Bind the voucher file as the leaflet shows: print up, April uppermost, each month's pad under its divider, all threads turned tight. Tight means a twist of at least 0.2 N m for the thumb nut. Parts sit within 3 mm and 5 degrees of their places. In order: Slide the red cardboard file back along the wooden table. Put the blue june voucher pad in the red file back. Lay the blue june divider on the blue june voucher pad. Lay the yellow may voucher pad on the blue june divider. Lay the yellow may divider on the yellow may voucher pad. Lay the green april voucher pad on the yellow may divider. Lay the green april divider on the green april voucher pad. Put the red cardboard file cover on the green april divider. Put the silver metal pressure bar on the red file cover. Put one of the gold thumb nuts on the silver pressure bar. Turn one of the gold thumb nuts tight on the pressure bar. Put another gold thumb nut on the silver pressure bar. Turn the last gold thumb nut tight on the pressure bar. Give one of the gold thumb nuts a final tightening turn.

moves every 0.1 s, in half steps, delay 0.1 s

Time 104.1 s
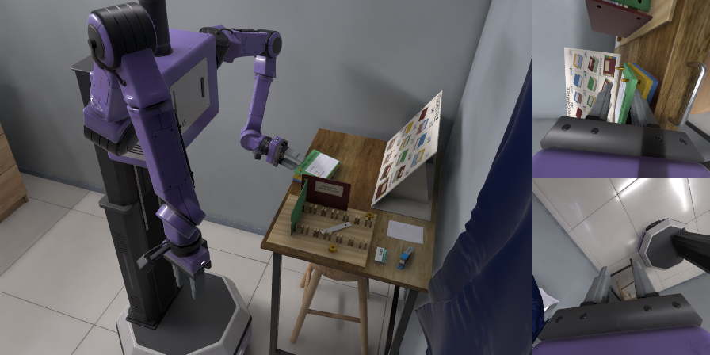C538 R465698411500600500423500564040e445563431 L539731575585521452482598511036e504641635

L498508495533500558500
L493506492527502555500
L492504489520504547500
L490502493515504535500
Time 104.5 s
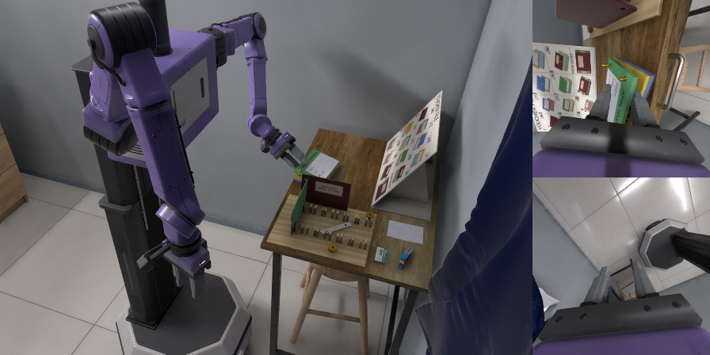C538 R464698411500600500423500564040e445563431 L540733576571559462449581530036e490632645

L491500495510504524500
L490500502
L486500504
L478500511e483492507
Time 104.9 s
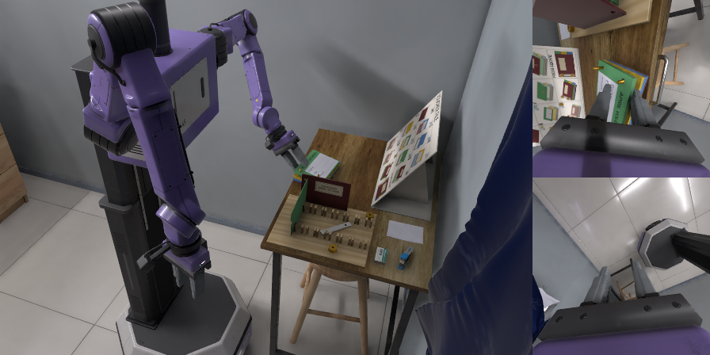C538 R465698411500600500423500564040e445563431 L538733575560572466438569536036e483632647

L474496515e474492507
L470490518e466486509
L475484516e466482509
L483480511
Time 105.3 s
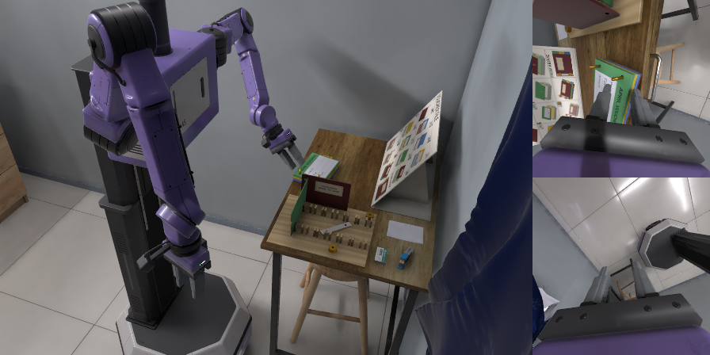C538 R465698411500600500423500564040e445563431 L534733577559573466437568537036e479631648

L492482507
hold
L500494500
hold
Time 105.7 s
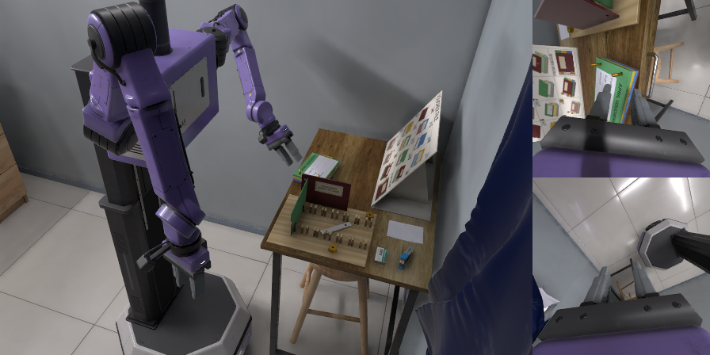C538 R464698411500600500423500564040e445563431 L532730578559573466437568537036e475628649

hold
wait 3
L502490488496508495488e503498499
L506478472493518487500e504494500
L509460448489534478500e504492500
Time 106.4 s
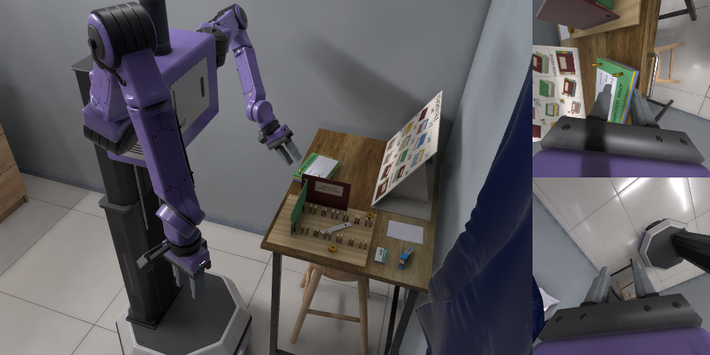C538 R465698411500600500423500564040e445563431 L532729578559573465438569537024e475628649

L511448431484546471500e498500499
L510444426483552468500e493504501
L506446429484554471500e488510501
L503448431485552472500e496512500
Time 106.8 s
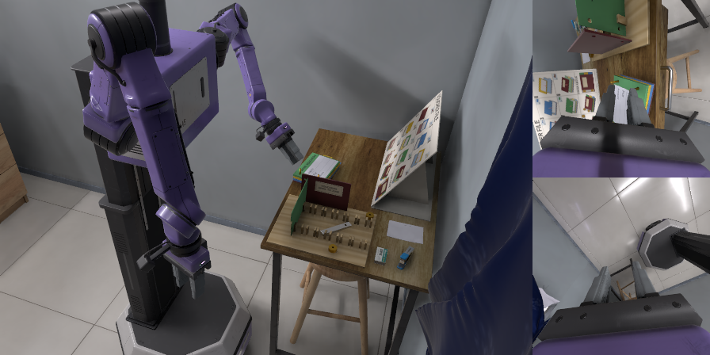C538 R465698411500600500423500564040e445563431 L534722569559561447457579543024e475628649

L500450432487554473500
L496450430488556471500
L491450427489562469500
L485450422490570468500
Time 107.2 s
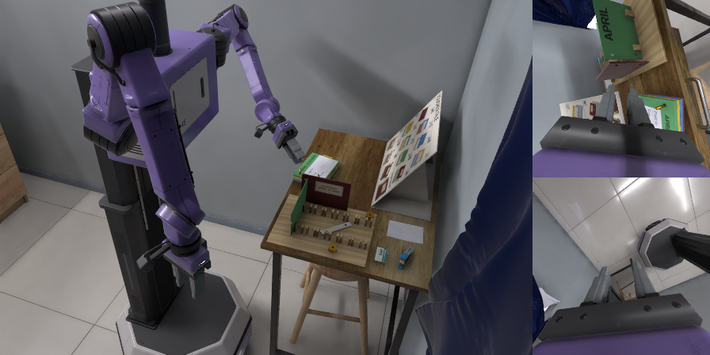C538 R464698411500600500423500564040e445563431 L535715559551549429480587545024e476629649

L478450418491580466500
L472452420495584466500
L469458427500586466500
L468468436507586465500
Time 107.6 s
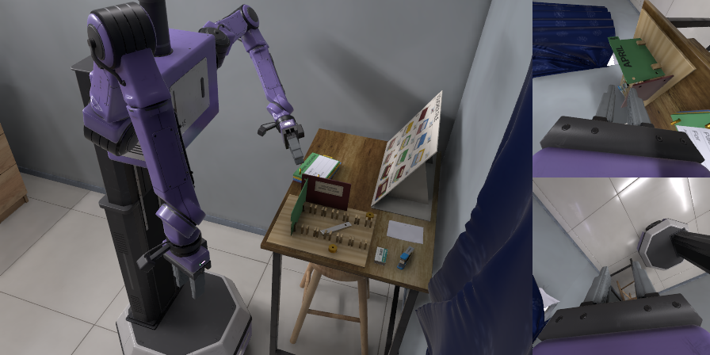C538 R465698411500600500423500564040e445563431 L532705545523535409519590540024e486628646

L468478445514584465500
L472486451520584463500
L477492458525582461500
L485500465530578460500
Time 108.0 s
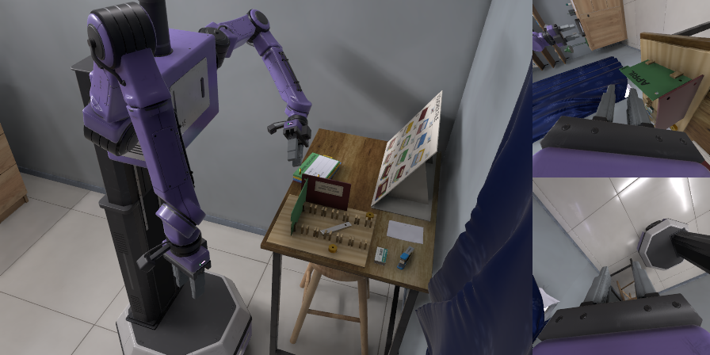C538 R465698411500600500423500564040e445563431 L527700535487539409552581527024e495632642

L490506472537574456500
L496510478540570454500
L501512480541568452500
L510514485545564449500
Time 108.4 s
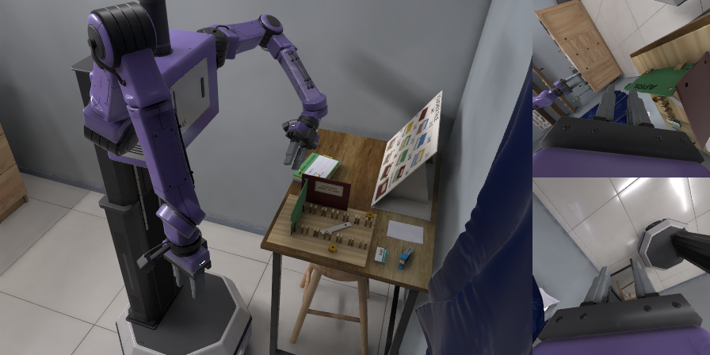C538 R465698411500600500423500564040e445563431 L525700530465556425575565514024e507633635

L518516487547560446500
L526516489548556444500
L531516489549552442500e566472417
L535512489547548441500e561474410
